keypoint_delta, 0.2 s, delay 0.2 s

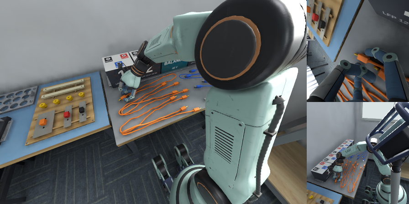R -169 417 352, -59 77 -25, 71 64 30, 39, tips 0 29 102, 23 14 147, -24 13 147. Base. Camera 448, 0 81 59, 100 0 0

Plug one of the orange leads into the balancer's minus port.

R500508499504502502498497499i500500499m499500501 B500500500
